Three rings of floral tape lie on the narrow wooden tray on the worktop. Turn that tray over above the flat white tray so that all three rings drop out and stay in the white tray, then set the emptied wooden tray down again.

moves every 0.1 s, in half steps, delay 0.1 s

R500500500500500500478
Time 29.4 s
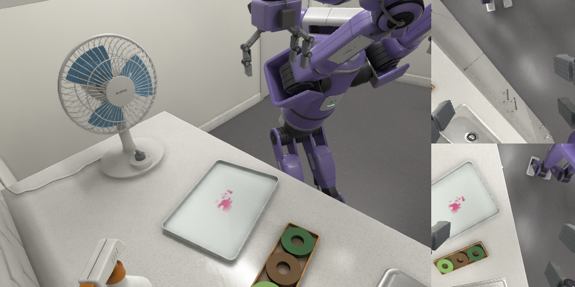C535 R528569421500600500595500530128e604541435 L624560402500600500595500530128e674533461

R502506492500504500500 L504498499501502504500
R501514477500510500500 L513496501502504511500
R505526458500518500500 L523492501502506518500
R508538441500526500500 L532488500502508525500
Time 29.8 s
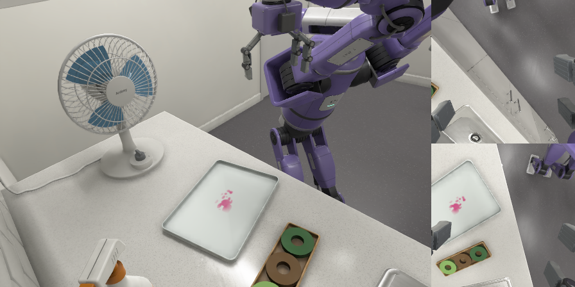C535 R528571418500600500597500525122e604543433 L626559403495600501596505528128e676534461

R509548431500530500500e502550453 L538486499504512531500
R507554425500532500500e503538469 L539486500505512533500
R508556422500534500500e504528481 L540486502506512534500
R508560422497534499500e505522487 L541484503506514534500
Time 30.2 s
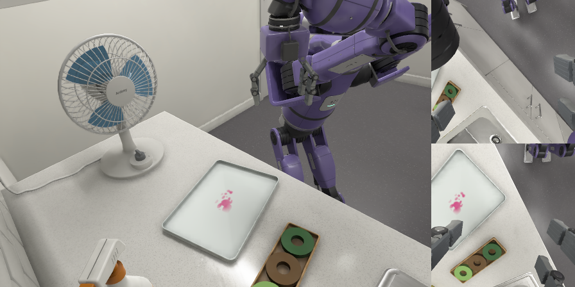C535 R530583402500600501600500501106e604553424 L634556403472596505594527521128e687539462

R508562422497532499500e503524483 L540482502505514533500
R508564422498532501500e500524483 L540484502505512533500
R507568425498530501500e500532478 L537486501507512532500
R508570427497528499500e496526481 L536486502506510530500
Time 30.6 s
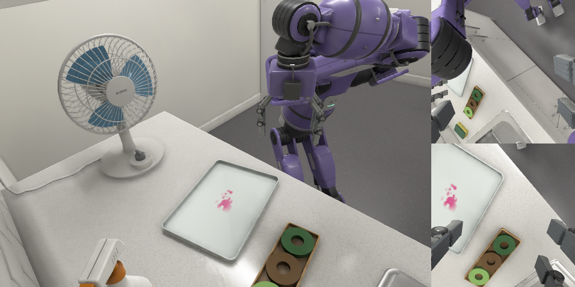C535 R531597385500600501597500476106e605559419 L643552403449585513586550513128e697546461

R508572429497528499500e495524482 L527488501504508524500
R507572432498526501500e495538475 L518492502503506515500
R505576433498524501500e495548472 L510494500501504509500
R505580436497522499500
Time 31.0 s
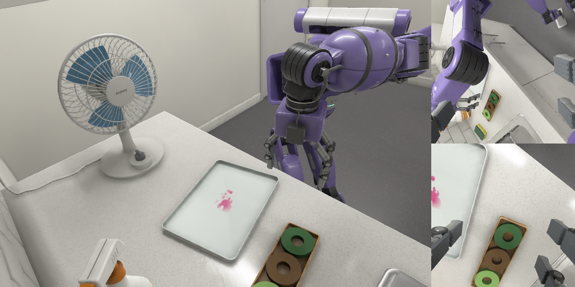C535 R533613370500600501590501456106e603566414 L649549404437575518578562510128e701551460

R505576443497518499500
R505570451498514501500
R503558462498512501500
R504542473497508499500 L501500502
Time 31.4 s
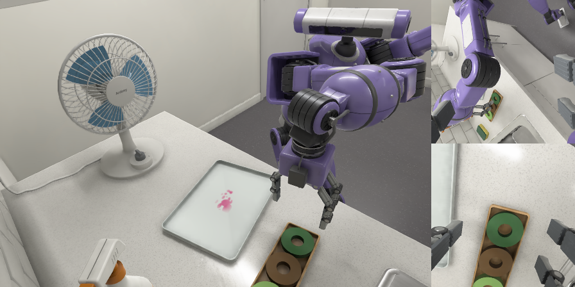C535 R534630358500600501583501444106e602578408 L649549403436575519577563509128e701551460

R502522484
hold
R500500500
hold
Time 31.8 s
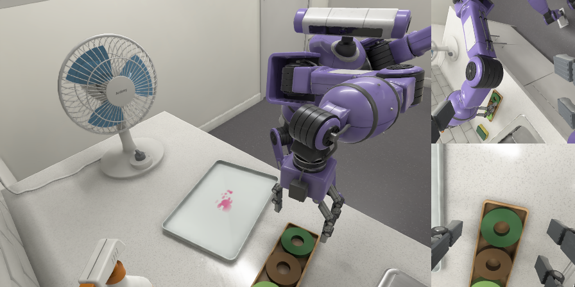C535 R534634355500600500582500442106e601582406 L649549404437575519577563509128e701551460

hold
R501510497
R501526497
R499546496e502518496
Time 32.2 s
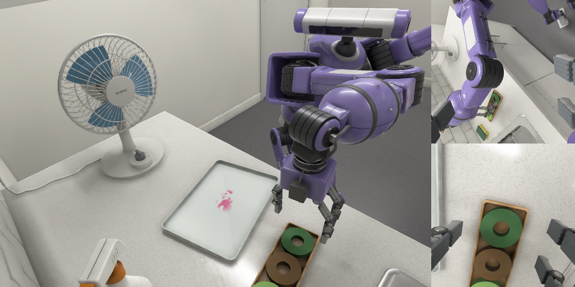C535 R534635355500600500582500442106e601582406 L649549404437575519577563509128e701551460

R499558496
R498556497
R499546498
R500534500
